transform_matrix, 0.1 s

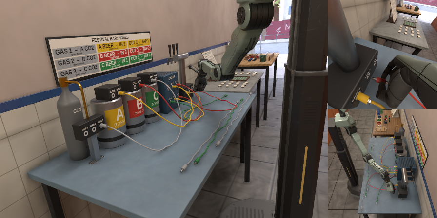R 473 -657 860, 43 15 -89, -20 -95 -26, 2, tips 22 41 128, 25 69 131, 8 55 75, -14 52 67. Base. Camera 130 1064 1309, 32 -90 -31, -95 -31 -9
matrix: 0.880 -0.199 0.431 0.473 -0.288 -0.945 0.152 -0.657 0.377 -0.258 -0.890 0.860; gripper: 0.002; thumb: 0.022 0.041 0.128; index: 0.025 0.069 0.131; middle: 0.008 0.055 0.075; ring: -0.014 0.052 0.067
base: 0.000 0.000 0.000

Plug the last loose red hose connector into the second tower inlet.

matrix: 0.880 -0.199 0.430 0.474 -0.288 -0.945 0.152 -0.658 0.377 -0.258 -0.890 0.860; gripper: 0.000; thumb: 0.024 0.051 0.124; index: 0.026 0.059 0.126
